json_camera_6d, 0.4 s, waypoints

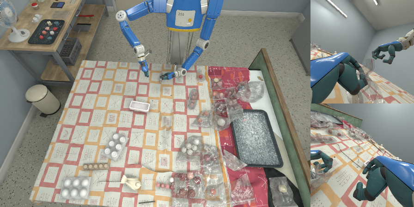R -64 -254 1500, 21 47 85, 10 86 -50, 17, tips 17 24 106, 17 70 107, 6 44 75. L 41 -244 1570, -98 4 20, 14 -58 80, 0, tips 17 -42 105, 19 -55 107, 6 -45 62. Base. Camera 2072, -1 -51 -86
{"right": {"position": [-0.064, -0.254, 1.500], "rotation": [0.971, -0.196, -0.135, 0.103, 0.858, -0.503], "gripper": 0.017, "thumb": [0.017, 0.024, 0.106], "index": [0.017, 0.070, 0.107], "middle": [0.006, 0.044, 0.075]}, "left": {"position": [0.041, -0.244, 1.570], "rotation": [-0.144, -0.815, -0.562, 0.141, -0.579, 0.803], "gripper": 0.000, "thumb": [0.017, -0.042, 0.105], "index": [0.019, -0.055, 0.107], "middle": [0.006, -0.045, 0.062]}, "base": [0.000, 0.000, 0.000]}

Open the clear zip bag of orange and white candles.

{"right": {"position": [-0.068, -0.245, 1.512], "rotation": [0.990, -0.141, -0.017, 0.114, 0.857, -0.502], "gripper": 0.017, "thumb": [0.017, 0.024, 0.106], "index": [0.017, 0.069, 0.107], "middle": [0.006, 0.043, 0.075]}, "left": {"position": [0.037, -0.216, 1.570], "rotation": [-0.166, -0.653, -0.739, 0.093, -0.756, 0.648], "gripper": 0.000, "thumb": [0.018, -0.049, 0.101], "index": [0.020, -0.048, 0.103], "middle": [0.006, -0.045, 0.062]}, "base": [0.000, 0.000, 0.000]}
